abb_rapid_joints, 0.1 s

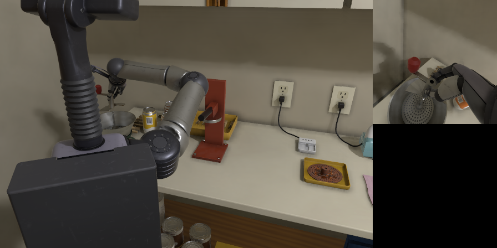R joints 115 41 78 95 -108 -67 101, 610 -76 238, 24 40 -88, 85 -52 0, 14, tips 13 25 105, 20 52 105, 5 51 105, -9 36 47. Torso joints 747. Base. Camera -572 -48 671, 86 -25 -44, -28 -96 -2
MoveAbsJ [115.3,40.6,78.1,95.1,-108.4,-67.3,100.9], vmax, fine, tool0;
g_MoveTo 14.3;
Set_thumb [13.0,24.6,104.6];
Set_index [19.9,51.8,105.4];
Set_middle [5.1,51.3,105.3];
Set_ring [-8.8,36.0,46.9];
Set_torso [746.6];
Set_base [0.0,0.0,0.0];

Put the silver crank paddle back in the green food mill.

MoveAbsJ [114.7,40.8,77.6,95.8,-109.5,-66.7,102.1], vmax, fine, tool0;
g_MoveTo 0.1;
Set_thumb [14.4,41.7,99.1];
Set_index [18.7,42.1,102.4];
Set_middle [4.7,43.2,101.9];
Set_ring [-8.8,35.7,47.2];
